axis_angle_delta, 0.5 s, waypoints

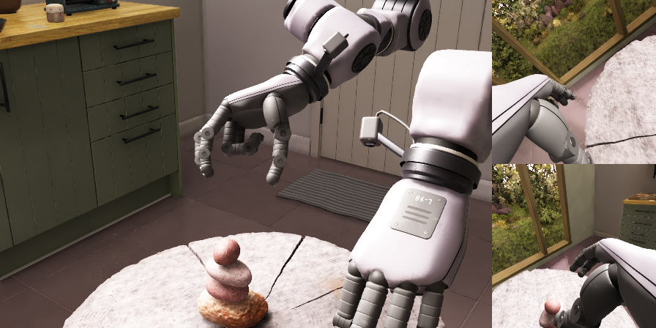R 510 -212 972, 61 24 -76, 45 -89 8, 66, tips 15 6 124, 24 87 125, 5 87 125, -11 40 66, -27 38 59. L 623 29 917, 0 0 -100, -100 0 0, 96, tips 15 12 123, 26 -105 124, 5 -106 125, -16 -106 122, -40 -102 103. Camera 1024 187 1253, -73 -56 -39, -60 80 0

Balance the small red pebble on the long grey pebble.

right position: -0.3 -0.1 0.2; gripper: 6.6; thumb: 0.0 0.1 0.0; index: 0.0 0.0 0.0; middle: 0.0 0.1 0.0; ring: 0.0 0.0 0.0; little: 0.0 0.0 -0.1
left position: 0.0 0.0 0.0
